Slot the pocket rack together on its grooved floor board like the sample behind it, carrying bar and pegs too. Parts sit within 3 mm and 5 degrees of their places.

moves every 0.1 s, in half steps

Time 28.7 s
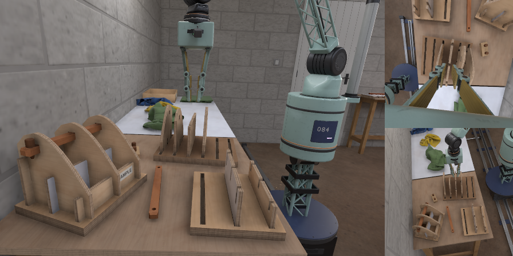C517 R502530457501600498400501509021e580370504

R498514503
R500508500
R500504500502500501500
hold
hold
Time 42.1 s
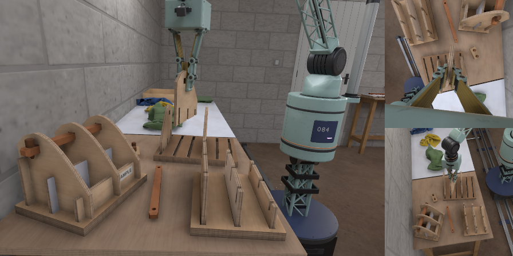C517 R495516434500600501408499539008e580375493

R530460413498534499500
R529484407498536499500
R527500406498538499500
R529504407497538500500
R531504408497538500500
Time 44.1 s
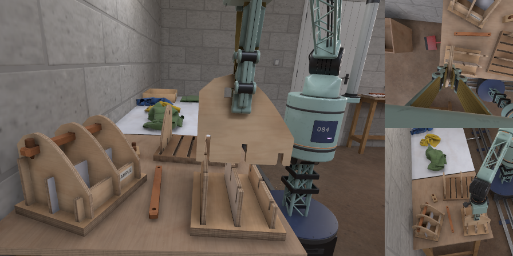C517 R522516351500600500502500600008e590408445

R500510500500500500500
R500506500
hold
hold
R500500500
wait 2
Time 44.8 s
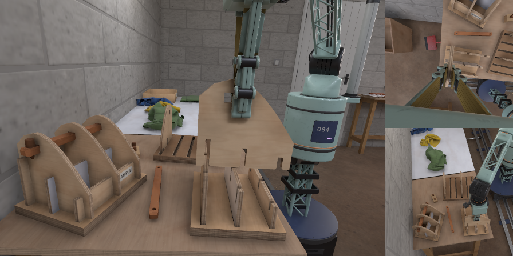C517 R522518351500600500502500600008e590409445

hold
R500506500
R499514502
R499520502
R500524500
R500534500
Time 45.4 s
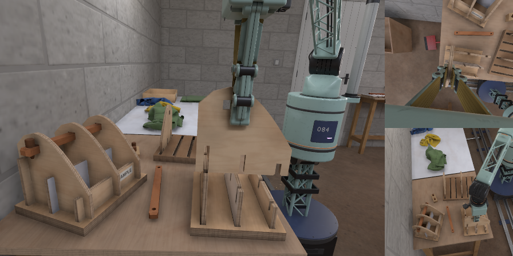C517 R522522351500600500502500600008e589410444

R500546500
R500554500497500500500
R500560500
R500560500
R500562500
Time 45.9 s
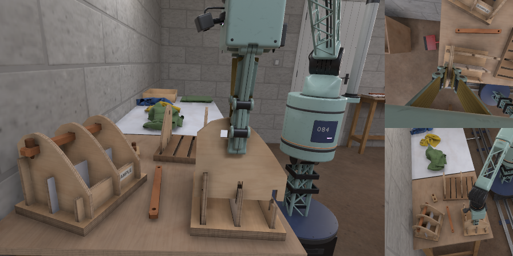C517 R522537351500600499502501600008e588414442

R502556501
R500548500
R500534500
R500522500
R500510500
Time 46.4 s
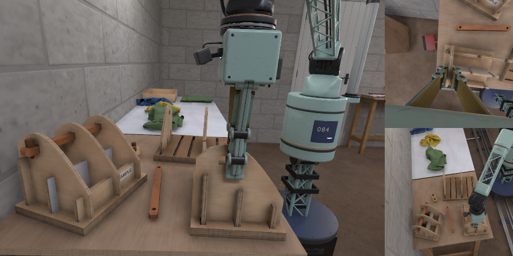C517 R522549351500600499502501600008e586419440

R500502500
hold
hold
R500502500500502500512
hold
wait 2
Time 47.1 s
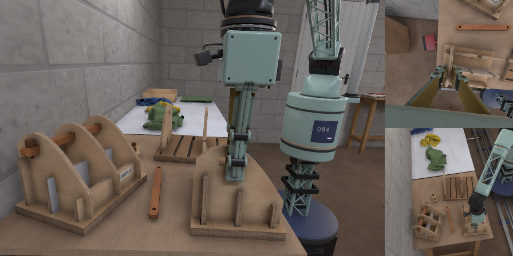C517 R522549351500600499503501600020e586419440

hold
hold
R500488500
R500468500
R500438500
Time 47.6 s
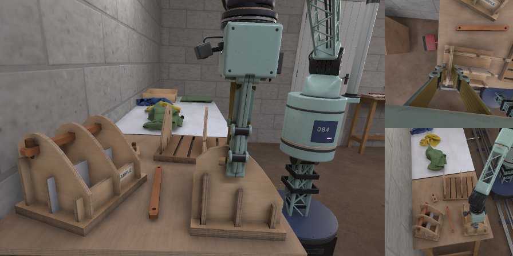C517 R522544351500600499503501600020e587417441

R500412500
R500398510503504500500
R498400526503510500500
R496430549501520498500
R494468575501532498500
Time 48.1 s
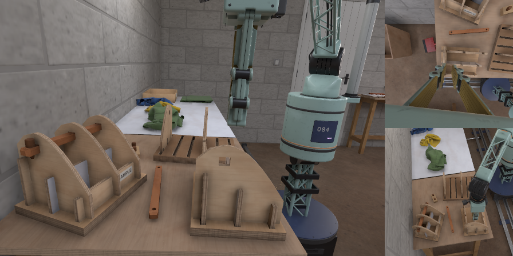C517 R522522359499600499514501599021e590404448

R492496588501538498500
R492504591501538498500
R492502591501538498500
R492504591503538500500
R493506590504538498500
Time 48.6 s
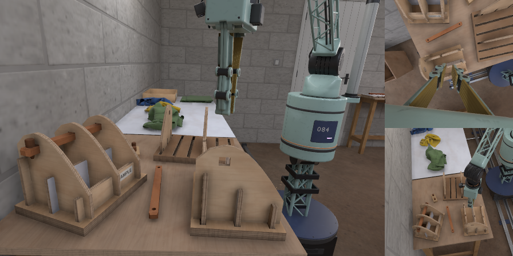C517 R520523383499600498549502587021e591388463

R493504590504538498500
R492504591503538500500
R492504591503540500500
R493502590503540500500
R492504588504538498500
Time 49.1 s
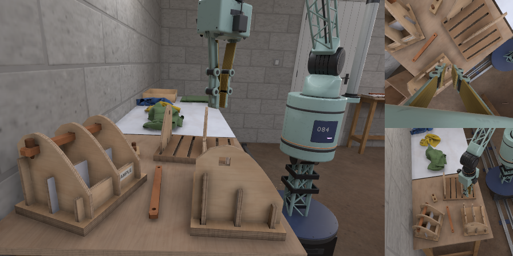C517 R518524407499600498577502564021e590377477

R495504591504538498500
R492504591504538498500
R492504591503538500500
R492504588503538500500
R493504590504538498500
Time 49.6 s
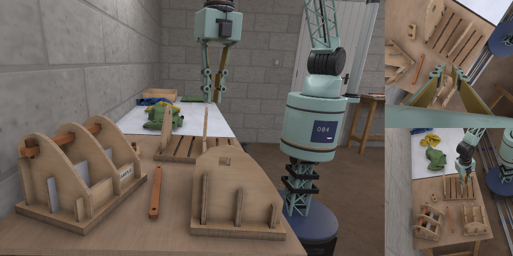C517 R516525432499600499595501532021e590369490

R495506591504538498500
R493506590503538500500
R493504587503536500500
R492504578503532500500
R493508567503528500500
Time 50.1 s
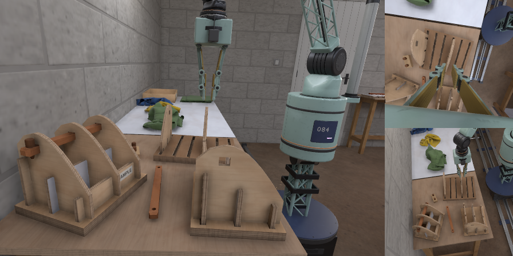C517 R514527455500600499600500499021e589364503

R498512550504522498500
R499518529504512498500
R499518512503506500500
R499516504
R499510502
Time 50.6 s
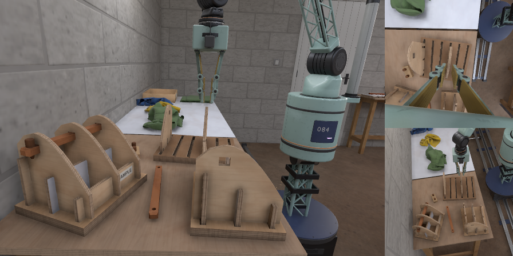C517 R514531461500600499599500490021e587365505

R500506500
hold
hold
hold
R501510498502498501500
R502524497
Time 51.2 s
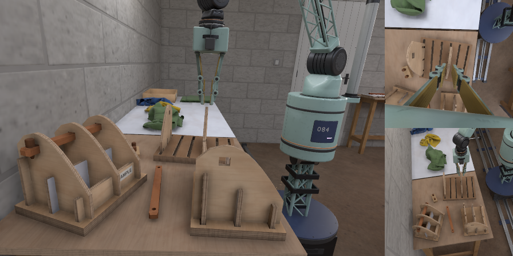C517 R514533460500600500600500491021e586365505

R501548496
R500566500
R500572500499500502500
R502564501
R502546501
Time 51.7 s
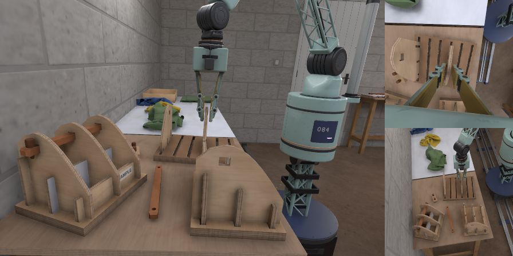C517 R514550460500600500600500491021e579373499

R500532500
R500514500
R500504500
hold
hold
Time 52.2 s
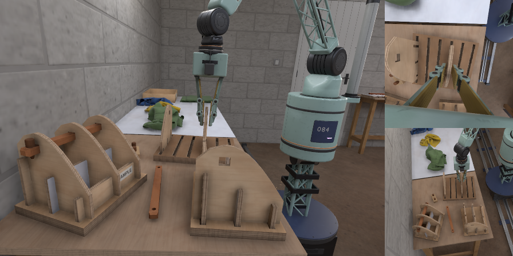C517 R514552460499600500600501491021e577375498

R500500500500500500479
hold
hold
hold
R500496500
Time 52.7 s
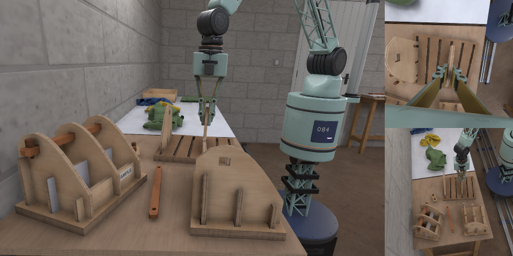C517 R514552460499600500600501491008e577375498

R500478500
R500456497500498500500
R501432481500490500500
R503422462501482498500
R506434445501472498500
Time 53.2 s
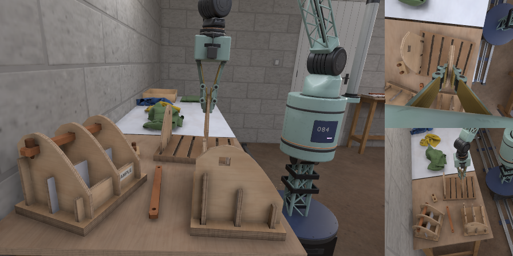C517 R515537455499600500600501501008e583369500

R507456433500464500500
R506468428500462500500
R506466428498462499500
R506468428498462499500
R508468429497462500500
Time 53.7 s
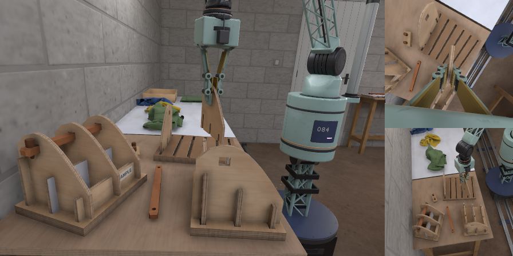C517 R517528436500600501593500536008e589369493

R508468429497462500500
R507468430498462499500
R506474428498462499500
R506478428497462500500
R506480428497462500500
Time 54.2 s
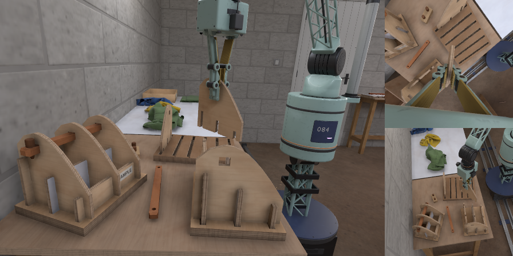C517 R519521416500600501574499567008e592372484

R507478430497462500500
R507480430497462500500
R508482429498462499500
R506484428498464499500
R506486428497464500500
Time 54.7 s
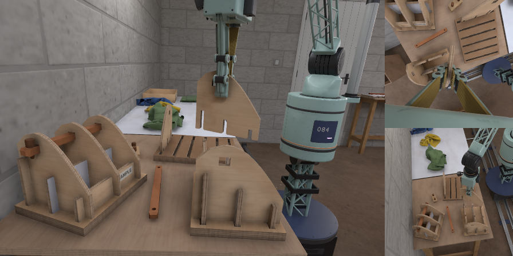C517 R520516397501600502547498589008e593378474

R507490430497462500500
R508490429497462500500
R507492430497464500500
R507494433497466500500
R507496443497470500500
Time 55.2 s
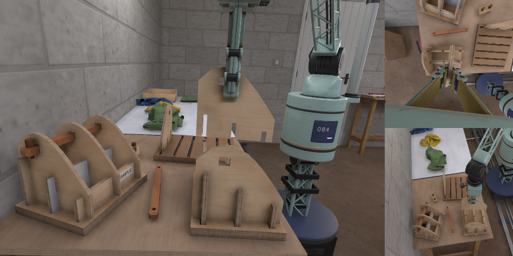C517 R522513379500600501514499599008e593386464

R503502455499476502500
R503508470497484500500
R501516481497490500500
R499518494
R500512500
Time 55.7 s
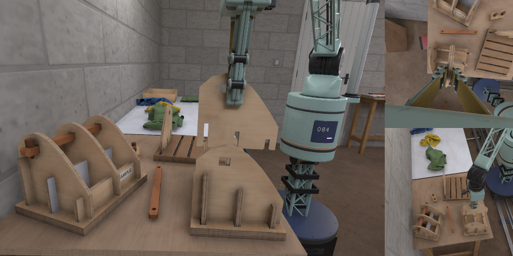C517 R523516373500600501503499600008e592391459

R500508503
R500506500
hold
R500502500
hold
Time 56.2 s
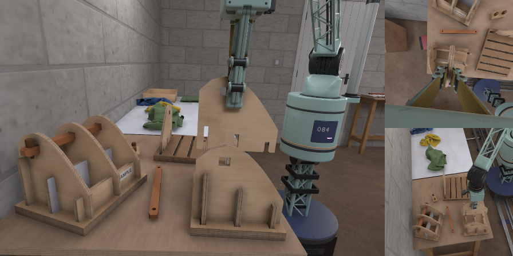C517 R523518373500600501503499600008e592391458

hold
hold
R500506500
R499514502
R499520502
R500522500
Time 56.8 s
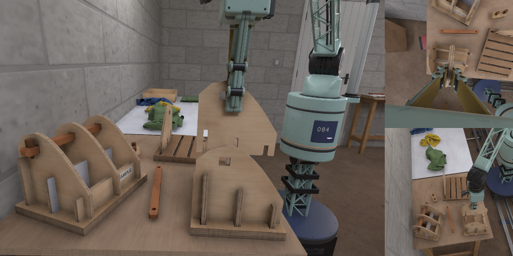C517 R523520373500600501503499600008e592392458

R500534500
R500546500
R500558500
R500560500
R500560500
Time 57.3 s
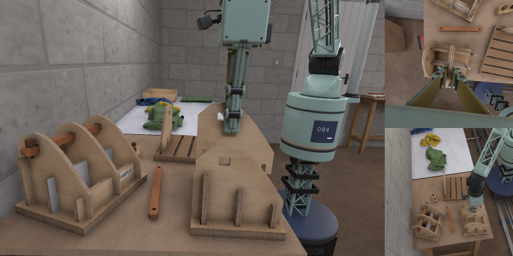C517 R523533373500600501503499600008e589397455

R502560501
R500556500
R500548500
R500536500
R500524500
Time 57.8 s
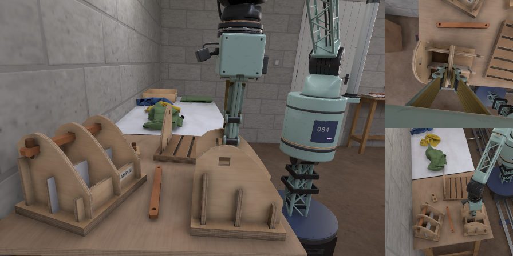C517 R523548373500600501503499600008e587403452

hold
hold
hold
R500502500502500501512
hold
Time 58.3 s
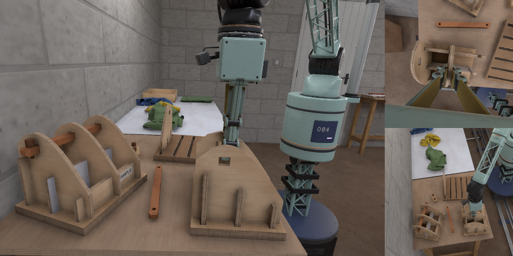C517 R523549373500600501503499600008e587403451

hold
R500502500500500500500
hold
hold
R499488502
R500466500
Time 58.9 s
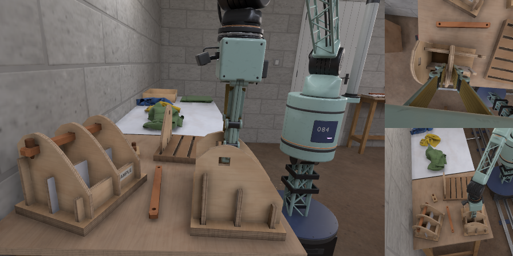C517 R523548373500600501503499600021e587403451

R500438500
R500412500
R496400509500504500500
R489400522500510500500
R479428542501520498500
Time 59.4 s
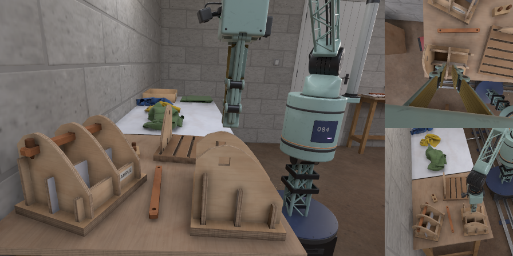C517 R522526375499600500506500600021e591392458

R470468560501532498500
R463498570501538498500
R460506575501538498500
R461506576501538498500
R461506576501538498500
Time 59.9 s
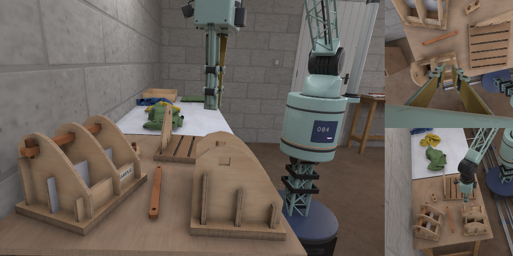C517 R512523394500600500538500592021e586386470

R462504574502538501500
R462506574503538500500
R462504574503540500500
R460504575502540501500
R461504573502538501500
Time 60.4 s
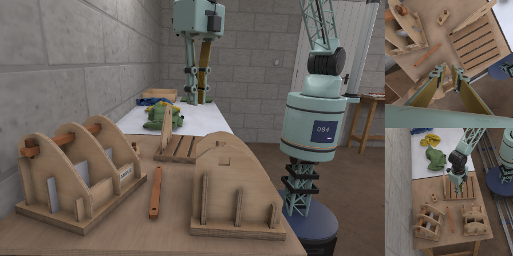C517 R502524414500600500569500572021e581382481

R462504574502538501500
R462506574502538501500
R462504574502538501500
R460504575503538500500
R462504574503538500500
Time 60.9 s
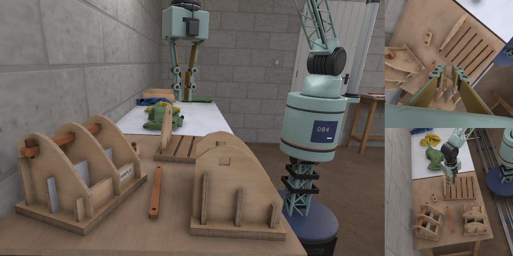C517 R492525434500600500590500543021e575380491

R462506574502538501500
R461506576502538501500
R462504574502538501500
R462504571502536501500
R467504565502532501500
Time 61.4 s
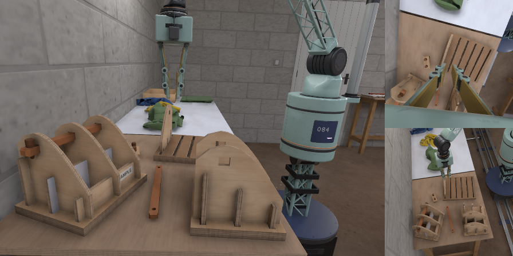C517 R482526454500600499600500508021e569379502

R472508554502528501500
R480512540502520501500
R488516523502512501500
R493520512503506500500
R499516504
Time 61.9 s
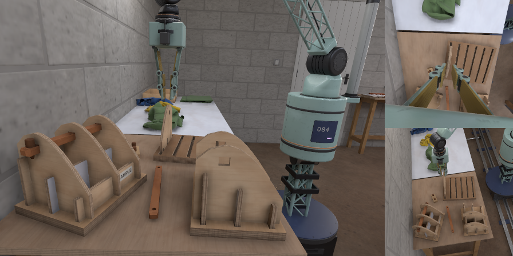C517 R477530464501600499600499491021e565381507

R500510500502500501500
R501506498
hold
hold
hold
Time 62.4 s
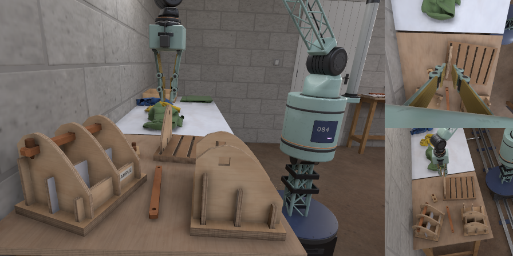C517 R477532464500600500600500491021e565381506

R500524500
R497550500
R497576500
R500584500
R500572500
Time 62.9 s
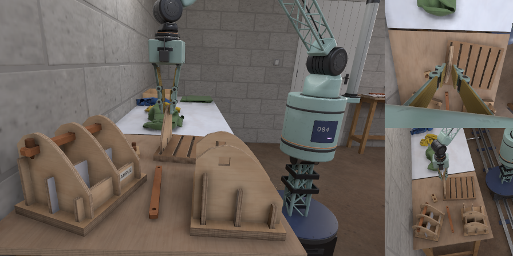C517 R477546464501600500600499491021e560388503

R500548500
R502520501
hold
R500500500
hold
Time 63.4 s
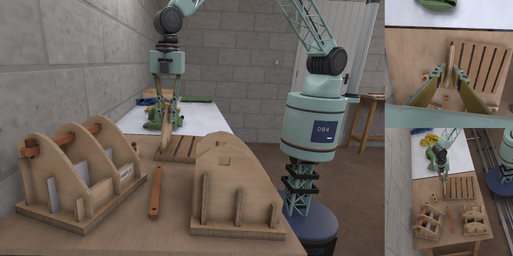C517 R477552464500600500600500491021e557391502

R500500500500500500479
R500500500
hold
hold
R500496500
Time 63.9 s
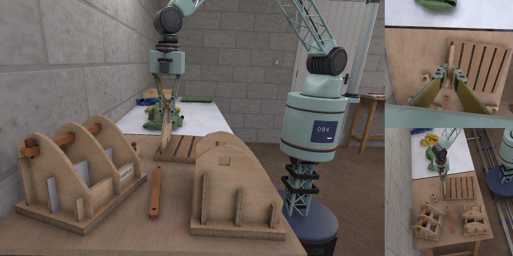C517 R477552464500600500600500491008e557391502

R500480500
R502456497
R511434486500490500500
R521426471500480500500
R529442457500472500500
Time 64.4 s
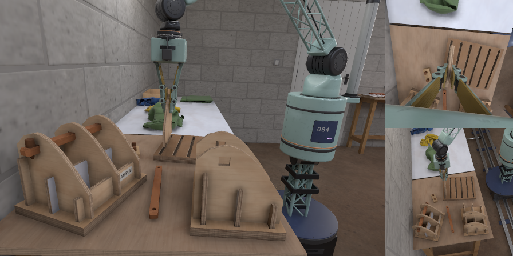C517 R479540461500600500600500498008e564384503

R535464449501464498500
R537480443501462498500
R539480444501462498500
R539476444498462499500
R538478446498462499500
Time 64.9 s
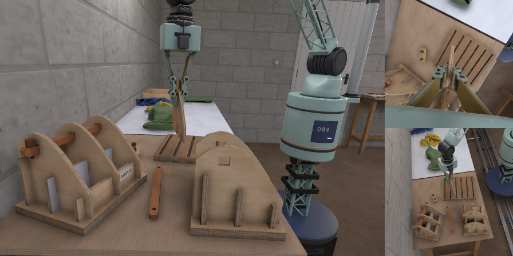C517 R489532446499600501594500533008e572380496

R538478446498462499500
R539478444498462499500
R539478444498464499500
R539478444498462499500
R538478446500462500500
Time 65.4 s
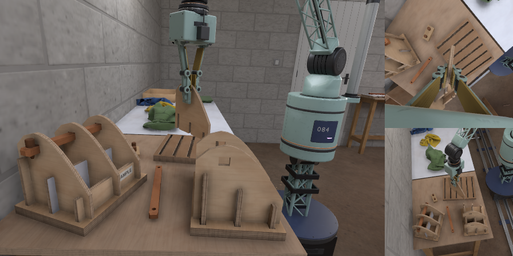C517 R499527431499600500577500564008e579377489

R539476444500462500500
R539476444498464499500
R538478446500462497500
R538478446500462497500
R539478444498462499500
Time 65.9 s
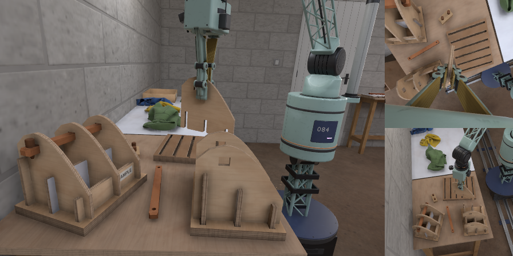C517 R509521416500600501549499587008e587376483

R539478444498462499500
R538478446498464499500
R538480446498464499500
R535478449498464499500
R531484455498470499500
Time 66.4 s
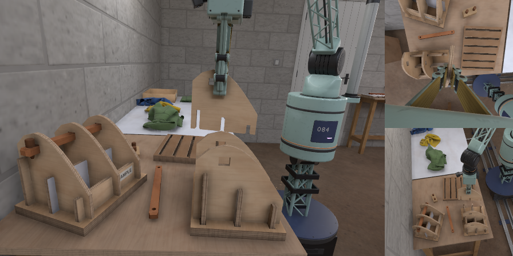C517 R520515401499600500516500599008e593376476

R523492465500476500500
R515504476498484499500
R511512486498492499500
R504516495498496499500
R501514498
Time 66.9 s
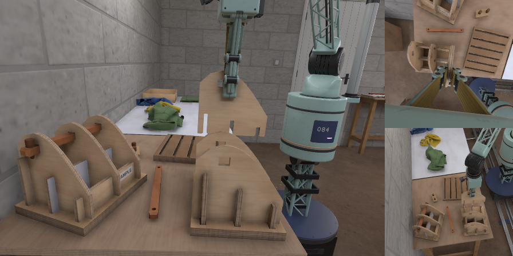C517 R524516396500600500502500600008e595377473

R499510502
R500506500
R500502500
hold
hold
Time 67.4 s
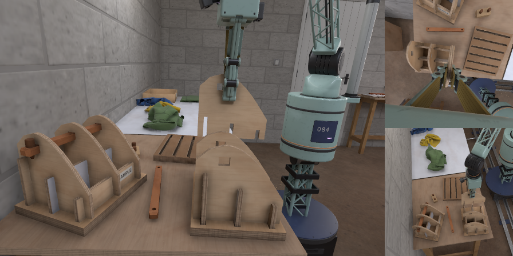C517 R524518396500600500502500600008e594378472

hold
R500506500
R499514502
R499520502
R502524501
R502534501499500502500
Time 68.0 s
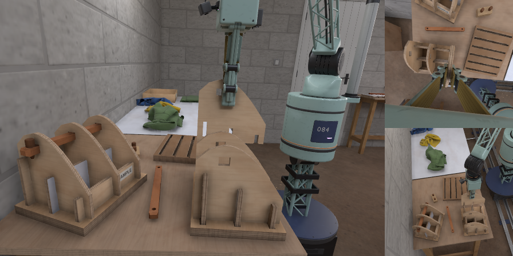C517 R524522396500600500502500600008e593379471

R500546500
R500554500
R500560500
R500562500
R500560500
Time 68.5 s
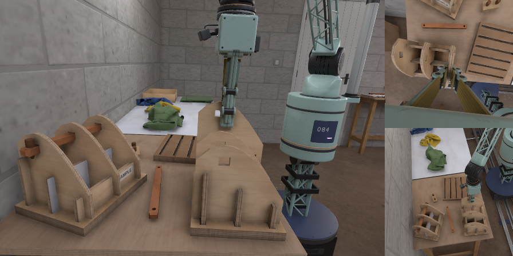C517 R524537396499600500502500600008e590385467

R500556500
R500548500
R500534500
R500524500
R500510500
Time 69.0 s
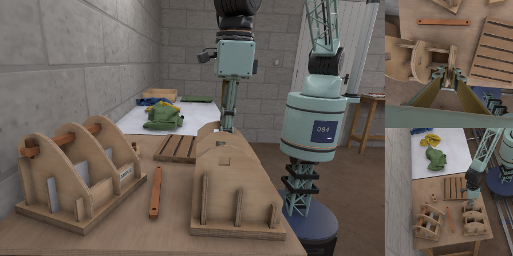C517 R524549396499600500502500600008e587390464

R500502500
hold
hold
R500502500500500500523
hold
hold
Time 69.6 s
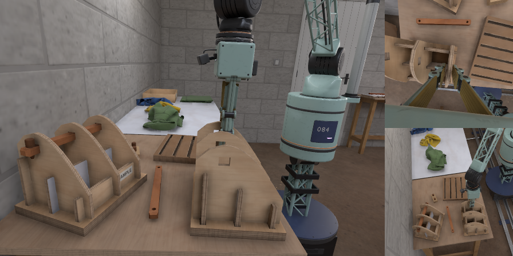C517 R524549396499600500502500600030e586390464

hold
hold
hold
R500488500
R500470500
R500442500
